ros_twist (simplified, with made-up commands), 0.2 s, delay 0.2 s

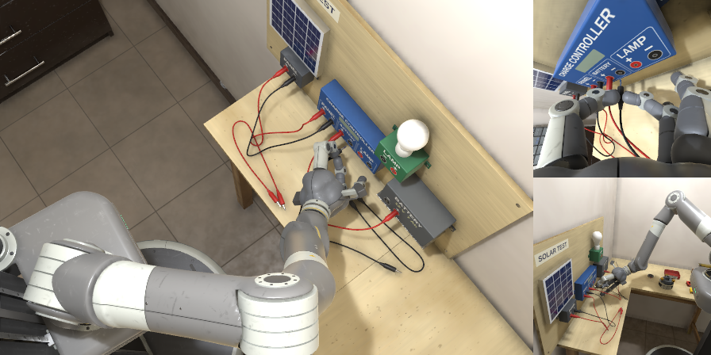R 641 28 130, 70 55 -45, 6 -68 -73, 3, tips 0 -16 160, 30 89 178, 0 10 161, -30 90 178. Base. Camera 272 -275 1388, 15 26 -95, 85 -52 0

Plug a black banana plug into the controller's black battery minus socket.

twist: {linear: {x: 0.022, y: 0.007, z: 0.005}, angular: {x: 0.06, y: -0.03, z: 0.04}}
gripper: {position: 0.000}
thumb: {thumb_x: 0.000, thumb_y: 0.000, thumb_z: 0.000}
index: {index_x: 0.000, index_y: 0.006, index_z: -0.002}
middle: {middle_x: 0.000, middle_y: 0.000, middle_z: 0.000}
ring: {ring_x: 0.000, ring_y: 0.006, ring_z: -0.003}
cmd_vel: {linear: {x: 0.000, y: 0.000}, angular: {z: 0.00}}
